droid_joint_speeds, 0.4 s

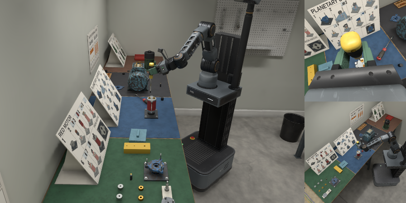R joints -10 22 99 -76 59 -69, 598 -61 320, 48 -76 -44, -85 -53 1, 33. Torso joints 506. Base. Camera 1606 998 840, -62 -64 -45, -73 68 4

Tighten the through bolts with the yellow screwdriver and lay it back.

[-0.08, 0.27, -0.26, 0.10, 0.20, 0.09, 1.00, 0.000, 0.000, 0.000, 0.000]
